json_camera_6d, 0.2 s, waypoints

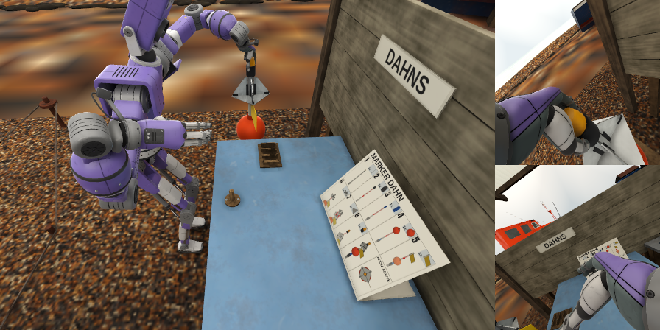R -157 -105 630, 25 -27 93, 96 19 -20, 96, tips 15 -12 123, 21 106 124, 4 106 125, -13 107 122. L 15 -525 1293, 2 71 70, -32 67 -67, 43, tips 15 -17 124, 24 -76 126, 6 -75 125, -10 -40 62. Base. Camera 1658, -2 -71 -71
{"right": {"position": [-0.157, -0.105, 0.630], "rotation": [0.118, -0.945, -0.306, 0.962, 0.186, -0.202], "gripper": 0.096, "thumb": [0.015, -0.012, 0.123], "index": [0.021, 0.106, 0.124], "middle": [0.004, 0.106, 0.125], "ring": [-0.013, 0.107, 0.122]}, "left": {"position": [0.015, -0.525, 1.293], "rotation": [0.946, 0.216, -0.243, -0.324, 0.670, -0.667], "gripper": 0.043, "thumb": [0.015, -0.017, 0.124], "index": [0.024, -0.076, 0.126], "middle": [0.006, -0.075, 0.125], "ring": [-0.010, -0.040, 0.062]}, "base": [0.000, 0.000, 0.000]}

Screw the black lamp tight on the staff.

{"right": {"position": [-0.158, -0.106, 0.630], "rotation": [0.114, -0.946, -0.305, 0.961, 0.182, -0.206], "gripper": 0.096, "thumb": [0.015, -0.012, 0.123], "index": [0.021, 0.106, 0.124], "middle": [0.004, 0.106, 0.125], "ring": [-0.013, 0.107, 0.122]}, "left": {"position": [0.015, -0.526, 1.294], "rotation": [0.384, 0.648, -0.658, -0.923, 0.277, -0.265], "gripper": 0.028, "thumb": [0.016, -0.033, 0.121], "index": [0.023, -0.065, 0.123], "middle": [0.006, -0.068, 0.124], "ring": [-0.010, -0.041, 0.057]}, "base": [0.000, 0.000, 0.000]}
